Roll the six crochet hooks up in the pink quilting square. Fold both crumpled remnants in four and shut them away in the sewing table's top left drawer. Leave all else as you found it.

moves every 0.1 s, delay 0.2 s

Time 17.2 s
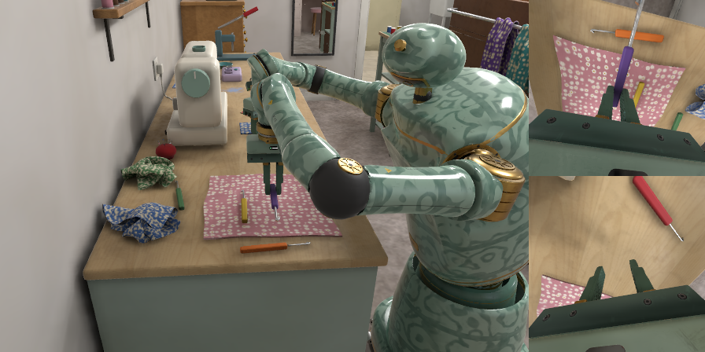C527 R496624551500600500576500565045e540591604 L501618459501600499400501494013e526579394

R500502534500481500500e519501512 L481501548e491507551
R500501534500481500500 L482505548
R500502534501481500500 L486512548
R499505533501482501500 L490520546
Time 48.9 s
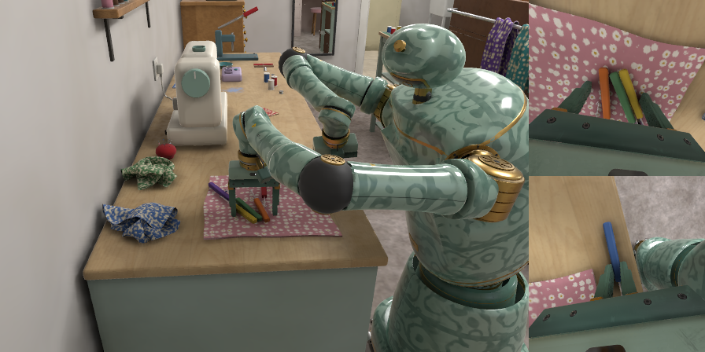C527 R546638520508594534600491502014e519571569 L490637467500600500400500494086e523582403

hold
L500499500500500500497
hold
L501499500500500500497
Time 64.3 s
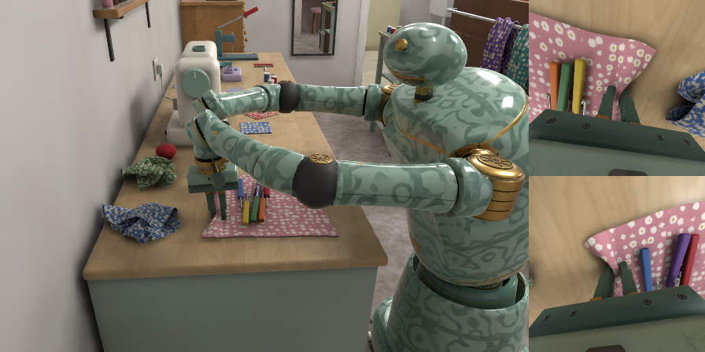C527 R469638501508600500600492506012e512592556 L470638463507600501400507494010e520588416

hold
R500498501500500504497 L501497500500500503497
R501492501500500508500 L503491499500500507500
R503486500500500510500 L505486499500500510500
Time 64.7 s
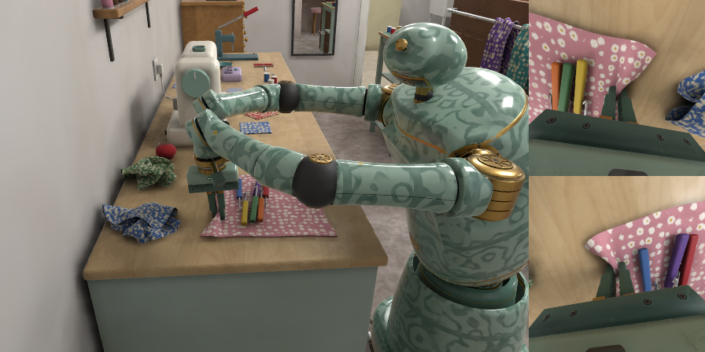C527 R469638501507600500600493506006e512592556 L470638463507600500400507494005e520588416

R504483500500500510500 L506483500499500510500
R507483500500500512497 L508484500499500512500
R509484501499500515500 L510485500499500514505e507485479
R513484500499500517500 L513485499499500516500
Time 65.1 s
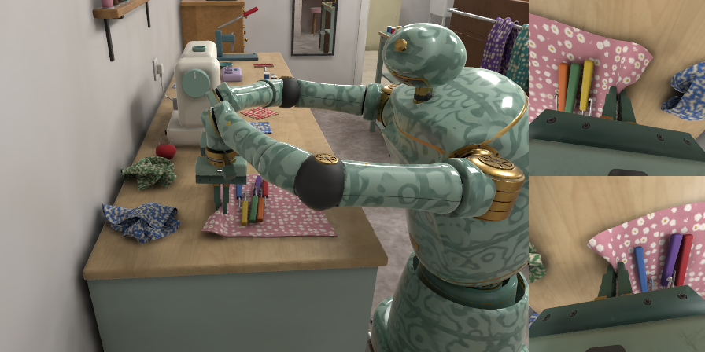C527 R470633501493600500600507506005e513590561 L471632463493600500400493494004e521585410

R515484500499500517505 L515484499499500517500
R516487500499500517500 L517487499499500517500
R517490500499500518500e506499516 L518489500499500517500
R519493500500500518500e505500513 L519492500499500518500
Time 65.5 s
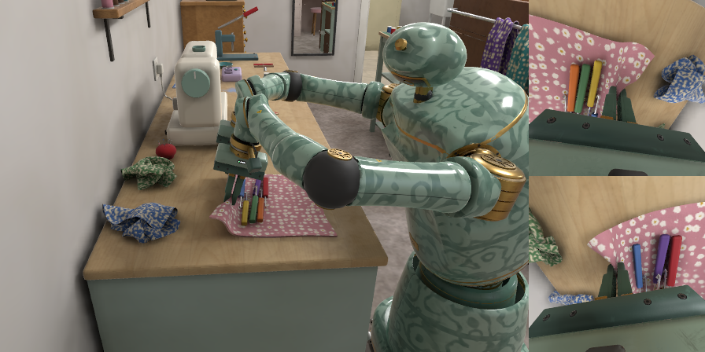C527 R475627501470595498595530505005e516587569 L477626463470595498405470494004e524579401

R519496501500500516500e504500509 L520496499499500517500
R518498500499500515500 L520499499499501515500
R517500500499500513500 L518501500499501513500
R516503500500500512500 L516502500499500512500
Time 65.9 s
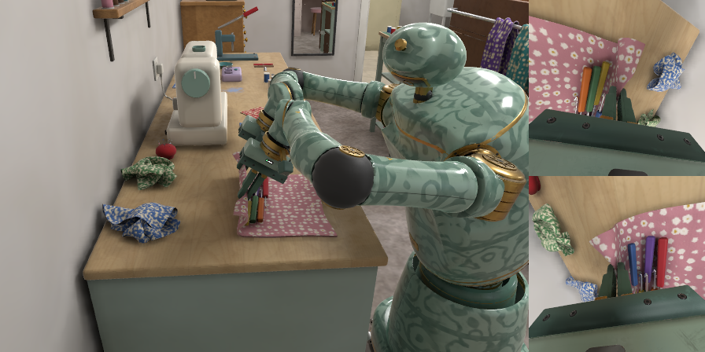C527 R483624501447585497585553505005e518587575 L484624463447585497415447495005e527575395

R515504500500500510500 L515503499500499511500
R510503500500500507500 L511503499500500507500
hold
R501500500
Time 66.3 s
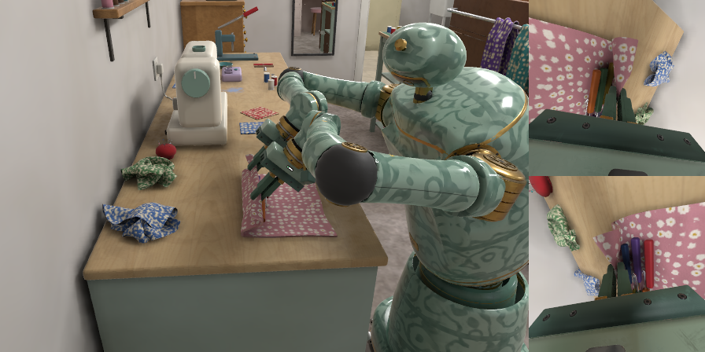C527 R489625501434575495575566504005e518587576 L491625463434575497425434495005e528573394

hold
hold
hold
hold
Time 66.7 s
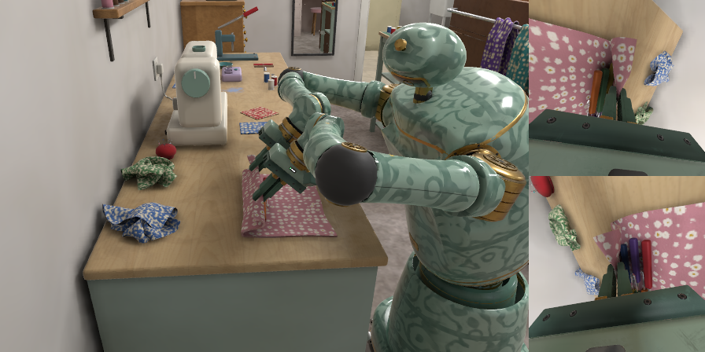C527 R490626501433574496574567504005e518587576 L491625463433575497426433496005e528573394

hold
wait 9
R502501501500501502500 L502501500499500502500
R503503500500501504500 L503503500499500504500
R504504500500500505500 L504503500500500506500
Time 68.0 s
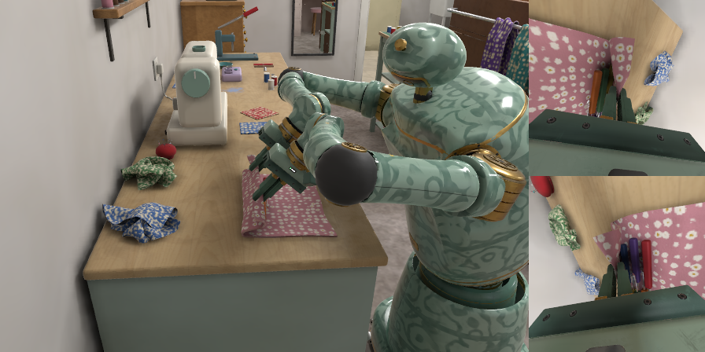C527 R490626501433574496574567504005e518587576 L491625463433574497426433496005e528573394

R504504500500500505500 L505504500500500505500
R504504501500500505500 L504504500500500505500
R503503501500500505500 L504503500499500505500
hold
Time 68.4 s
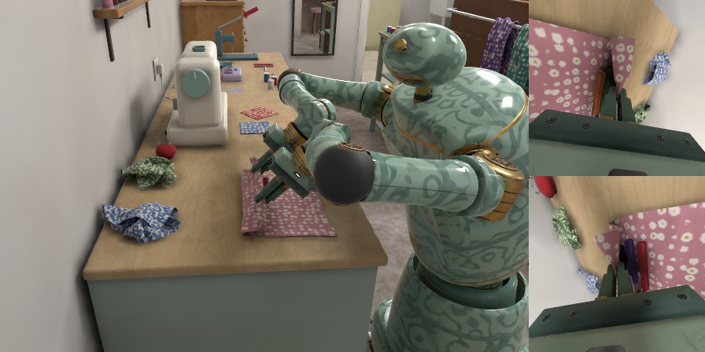C527 R491627501428570496570572504005e518588575 L493627464428570497431428496005e527573395

R501500500 L502500500
R501499500500500501500
hold
hold
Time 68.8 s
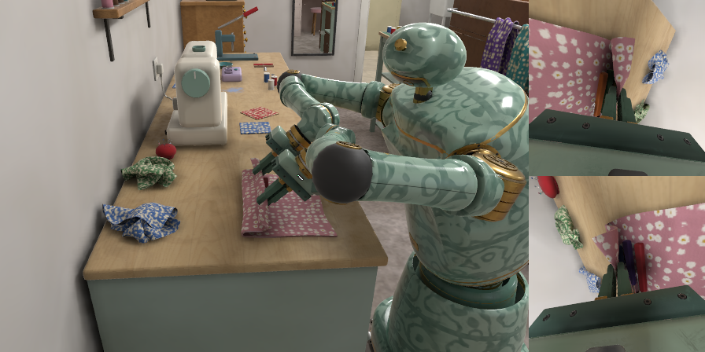C527 R492628501426567496567574504005e518589575 L493628464426567496433426497005e527574396

R501499500500500500527 L501499499500500500527
R502499500 L502499499
R502498500 L502498500
R502498500 L502498500
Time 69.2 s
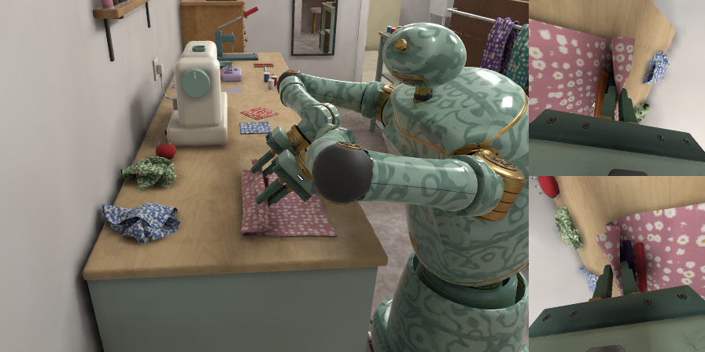C527 R492628501426567496567574504030e518589575 L493628463426567496433426497023e527574396

hold
L501499500
hold
hold
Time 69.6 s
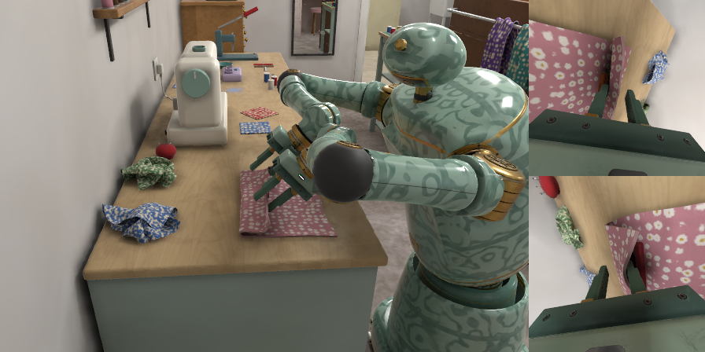C527 R492628501426567496567574504032e518588575 L494627463426567496433426497032e527573396

R501499500
hold
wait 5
R507500500 L507500500
R514501500 L514501499
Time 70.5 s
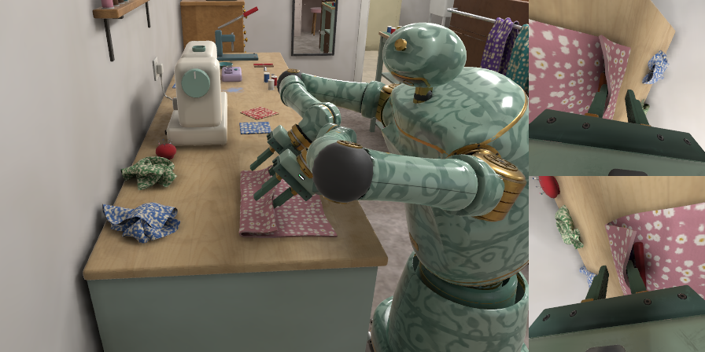C527 R492628501426567496567574504032e518588575 L494627463426567496433426497032e527573396

R518500500 L517500499
R517499500 L517500500500499499500
R517498500500500498500 L517499500500499498500
R516497500500500495500 L517497500500500496500
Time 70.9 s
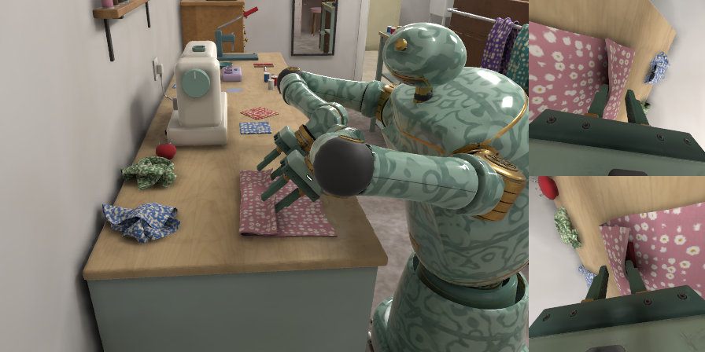C527 R498628501426567495567574504032e517586574 L499628463426567496433426496032e527571397

R514494500501500492500 L514494500500500492500
R511491500501500489500 L510491500500500489500
R506488500501500485500 L506488500500500485500
R502486500501500482500 L503486500501500483500
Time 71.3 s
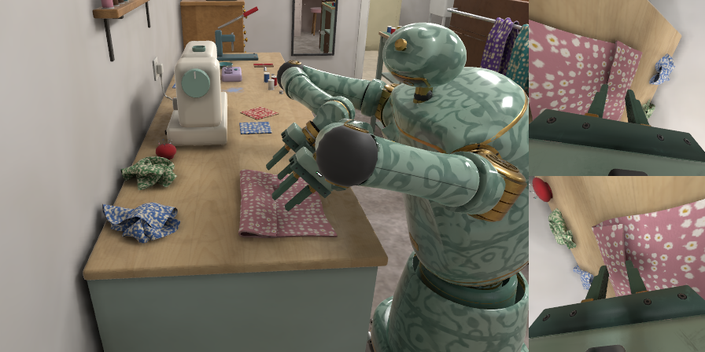C527 R503627501430571496571570504032e517581572 L505627463430571496429430496032e528567398

R501485500501500481500 L501484500501499482500
R501485499500500482500 L500485500501500482500
R501489500500500489500 L500490500501500488500
L501496500
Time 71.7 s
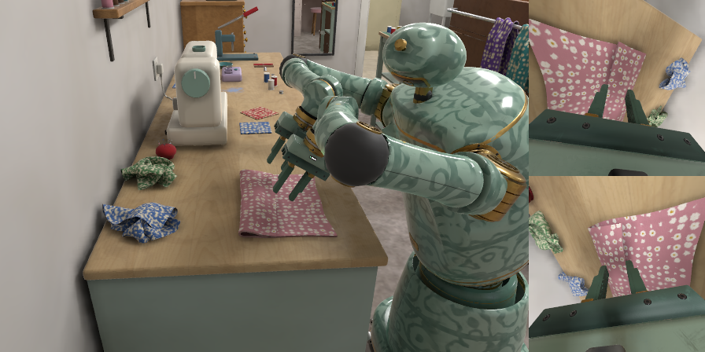C527 R505622501449586497586551505032e519577575 L506621463448586497414448495032e531565394

hold
R501499500500500500500
hold
hold
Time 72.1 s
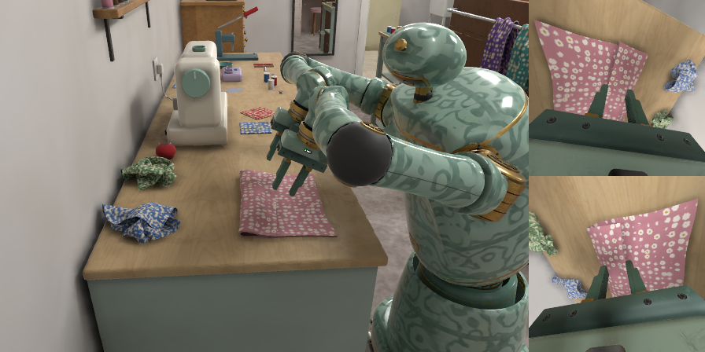C527 R505619501458591497590542505032e520575575 L506619463458591498409458495032e532564393

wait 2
R517505500500500493518e499502499 L517505501500500493518
R533510500501500486500e499499498 L533510501500500486500
R541512501501500483500e500497498 L540511501501500484500
R540512501501500484500e499500498 L539512500501500484500
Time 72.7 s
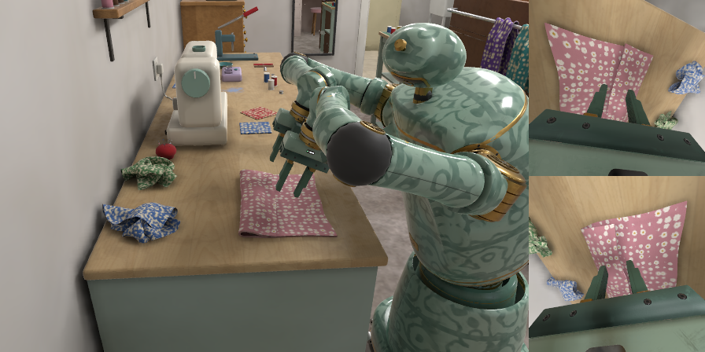C527 R509621501464593498593536505048e520575575 L511620464464593498407464495048e532564393

R534516500501500485500 L533516500501500485500
R525521500501500487500 L525520500500500487500
R515524500500500491500 L515523500500500490500
R509525501500500494500 L509524500500500493500
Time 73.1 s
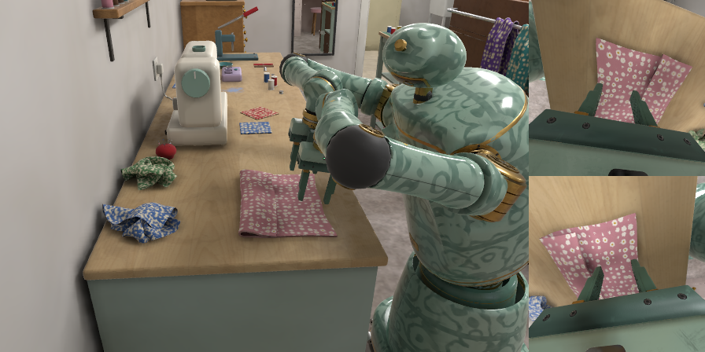C527 R524627502485599499599515506050e519576574 L525626464484599499401484494050e531565393

R505520500500500496500 L504520500e493521499
R502513500 L502513500e495516499
R501509500 L501509500e498508500
R501508500 L501507500500500500500
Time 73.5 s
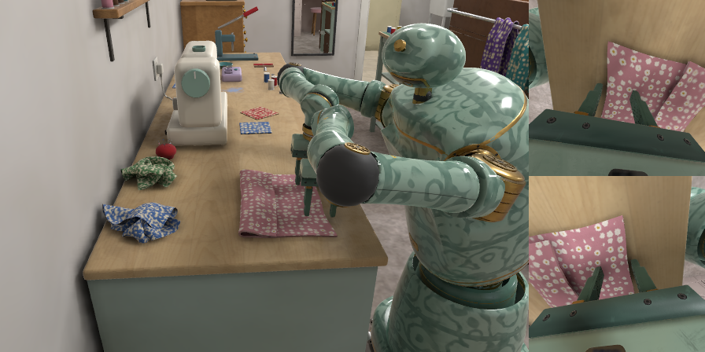C527 R527636502493600499600507506050e518583574 L528635464493600499400493494050e528573393

L501504500
hold
hold
R500502500500500500496 L499501500500500500496
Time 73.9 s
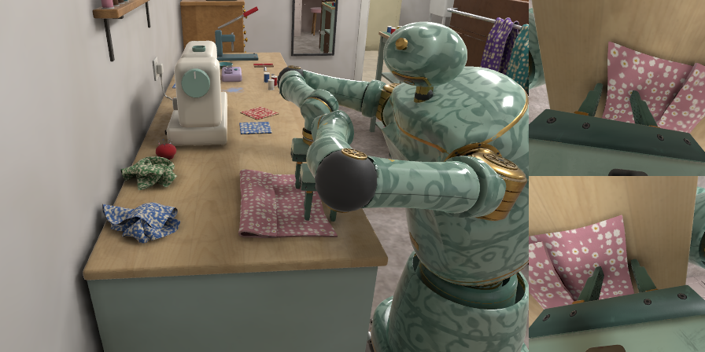C527 R527638502493600499600507506050e518585574 L528638464493600499400493494050e528575393

R499502500
R498502500500500500496 L498501500500500500496
R497501500500500501496 L498501500
R497501500500500501496 L497501500500500500496
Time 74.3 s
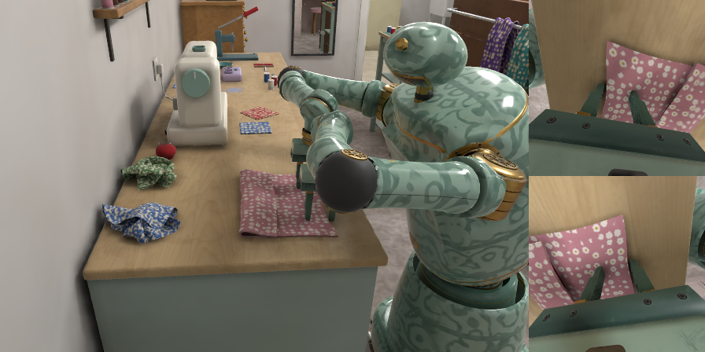C527 R527638502494600499600506506046e518586574 L528638464493600499400493494046e528576393

R497501500500500501496
R497501500500500500496 L497500500500500501496
R497501500500500500496
R497501501500500500496 L498500500500500500496
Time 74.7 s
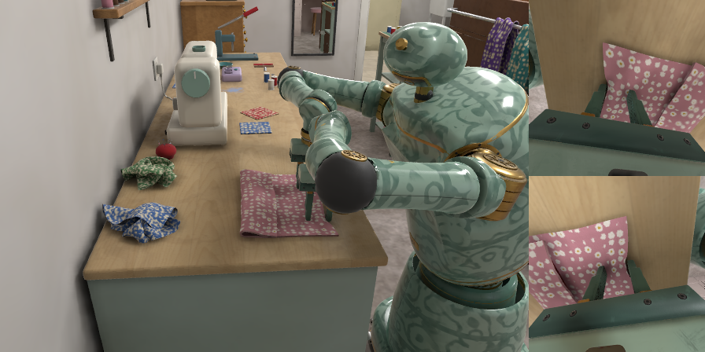C527 R526638502493600499600507506037e518586574 L527638464493600499400493494034e528576393

R498501501500500501496 L498500500
R499501500500500500496 L499501500500500500496
R500501500500500500496
R500501500500500500496 L500500500500500500496
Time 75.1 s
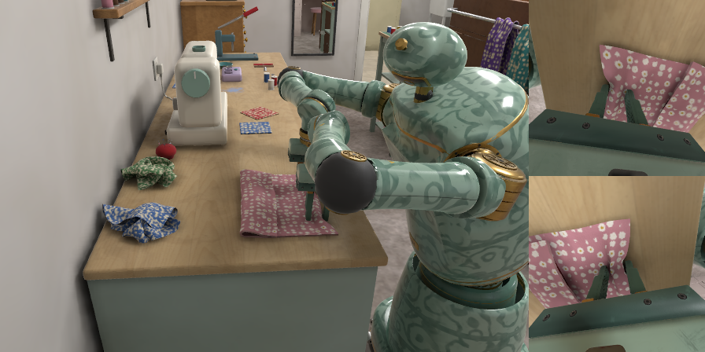C527 R525638502493600499600507506030e518586574 L526638464493600499400493494030e528576393

R501501500500500500496
R501501500500500500496 L501501500500500500496
R501501501500500499496
R501501501500500499496 L501501500500500500496
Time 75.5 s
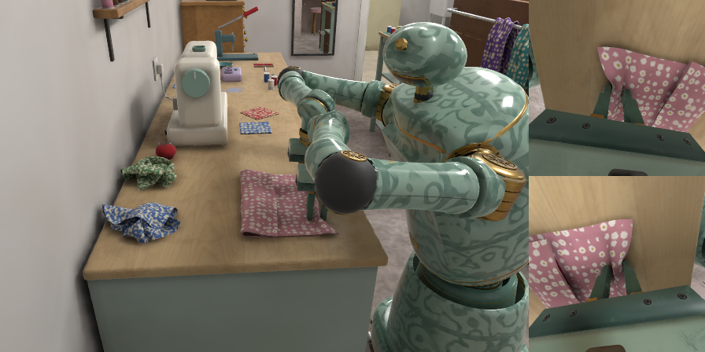C527 R525638502492600499600508506023e518586574 L526638464493600499400493495022e528576393

R501501500500501499496
R501501500500500500496 L501501500500500499496
R501502500500500500496
R501502500500500500496 L501501500500500499497
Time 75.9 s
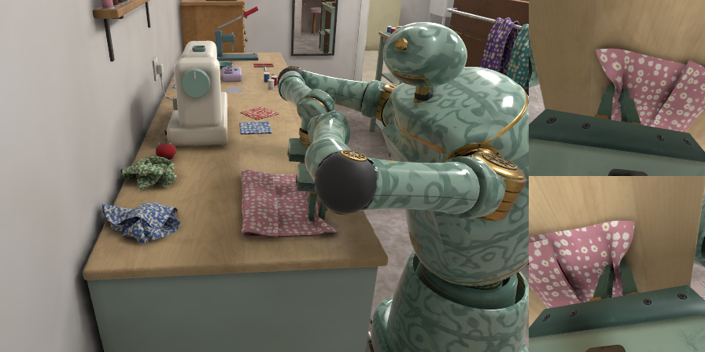C527 R525638502493600499600507505014e518586574 L526638464492600500400492494011e528576393

R501501500501500499497
L501501500500500500497
R501502501500500499497
hold
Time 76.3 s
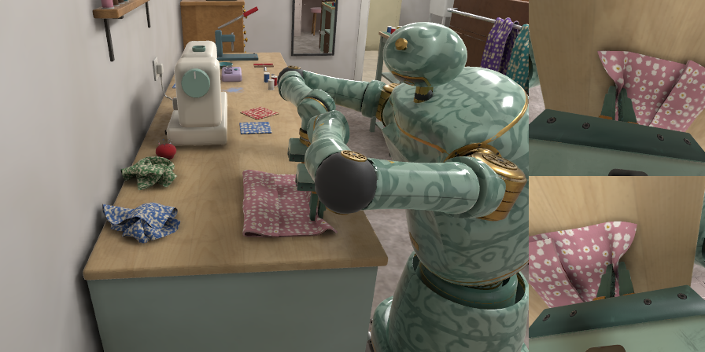C527 R525638502493600500600507506008e518586574 L526638464493600500400493495005e528576393

hold
hold
R501502500500500500497 L501501500500500499504
R501501500500500500504
L501500500
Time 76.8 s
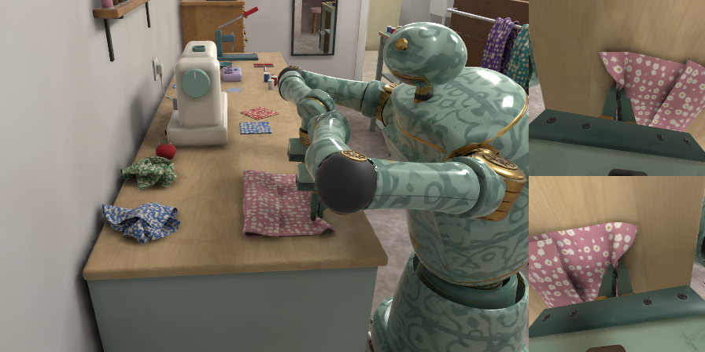C527 R525638502493600499600507506006e518586574 L526638464492600500400492495004e528576393

hold
hold
L501500500
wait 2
R498493500500500498500 L498493500500500498500
R496486500500500496500 L495486500500500497500
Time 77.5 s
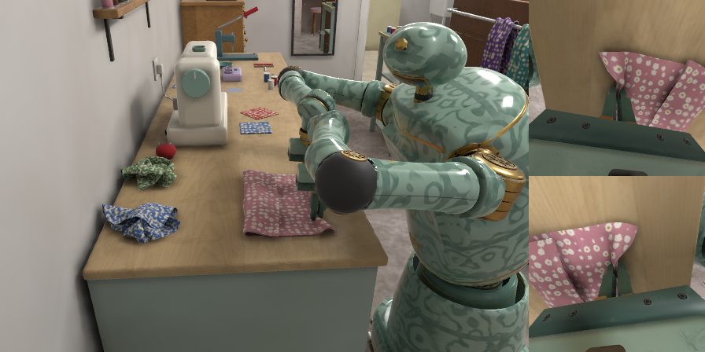C527 R525638502492600499600508506005e518585574 L526638464493600500400493495005e528576393

R494483501500500495500e501495501 L493483500500500496500
R492483501501500495500 L492483500500500495500
R487483500501500492500 L488483500500500492500
R484483500501500488500 L484483500500500488500
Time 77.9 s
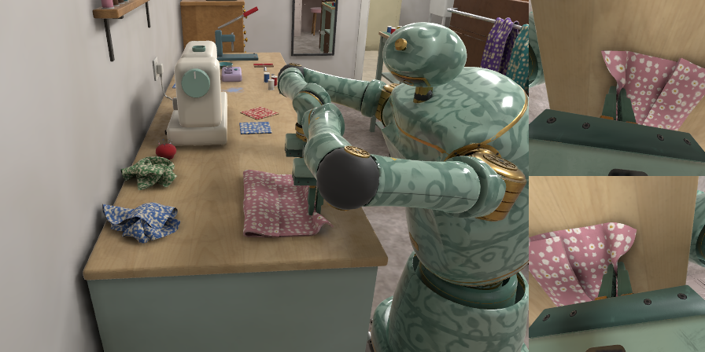C527 R524635502496600499600504506005e518584575 L525634464496600500400496495005e528574392

R481485500500500486500 L481485501500499486500
R478486500500500486500 L478487501501499486500
R477491500501500488500 L476491500501500488500
R476496500501500491500 L475496500501500490500
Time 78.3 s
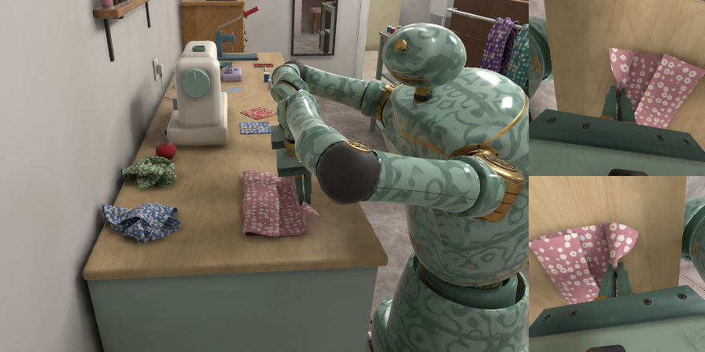C527 R518628502510600501599490506005e518581574 L519627464510600500401510495005e528572394

R474501501500500494500 L474501501500500493500
R473505501500500495500 L473504501500500496500
R473506500 L474506500500500498500
R475505500501500498500 L475506500500500499500
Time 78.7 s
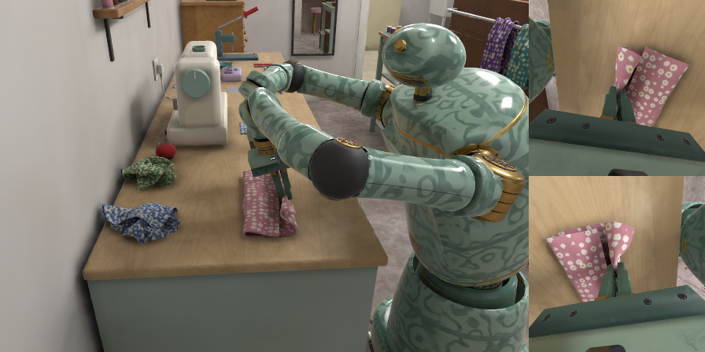C527 R506625502527596501596473506005e516581569 L507624464527596502404527495004e526573400

R476504500500500500500 L476504500
R478503500500501503500 L477503500500500502500
R479502500500501504500 L478502500500500504500
R479501500500500504500 L479501500500500504500
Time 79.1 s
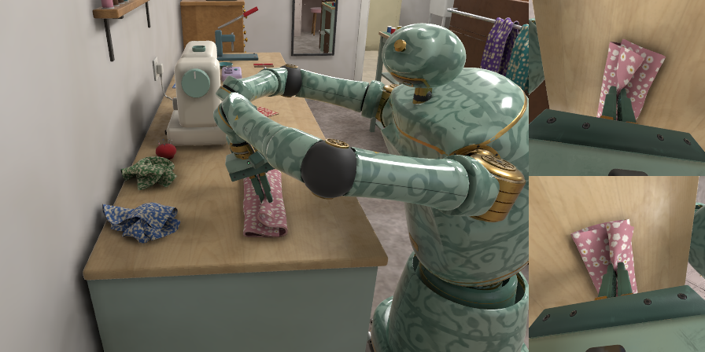C527 R497627502531595502595469506005e514582564 L498626464530595502405530495004e523576406

R479502500500500503500 L479501501500500503500
R480501500500500503500 L480501501499500503500
R487500500 L488501501
L496500500
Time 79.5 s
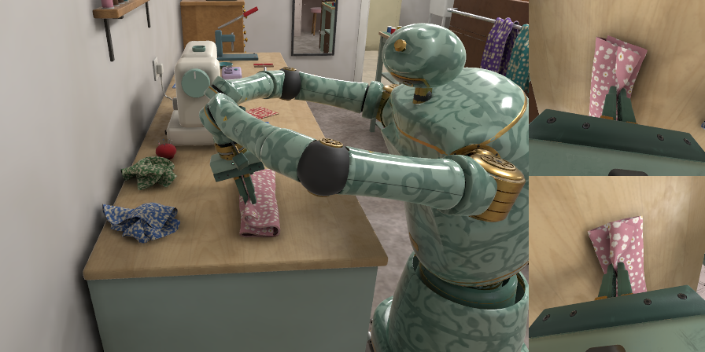C527 R486628502526596501596474506005e513584561 L487627464526596502404526495004e522578410

hold
hold
hold
hold
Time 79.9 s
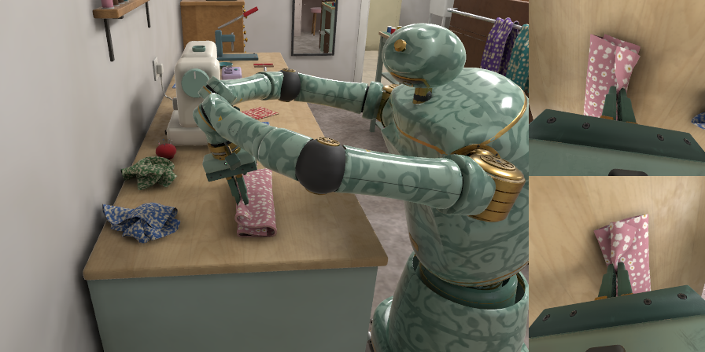C527 R483628502524597501597476506005e513584559 L484628464524597501403524495004e522579413

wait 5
R496497500500500503500 L496497500500500503500
R491494500500500506500 L491494500500500506500
R488493500500500508500 L488492500500500508500
R488493500500500508500 L488492501500500508500
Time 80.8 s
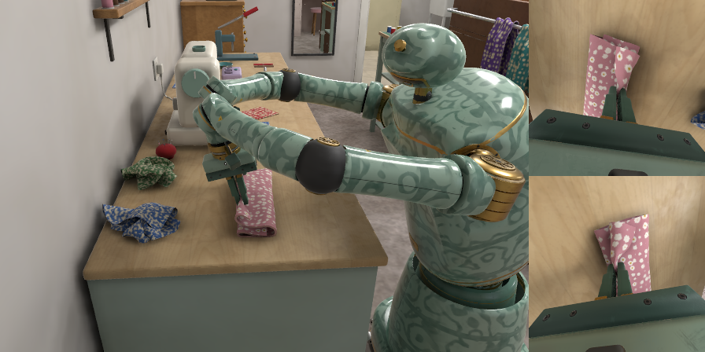C527 R482628502523597501597477506005e513584559 L483628464523597501403523494004e522578413

R488493500499500508500 L488493501500500508500
R488493501499500508500 L488493500500500508500
R489493501500500508500 L488493500500500508500
R490493500500500507500 L489493500500500507500
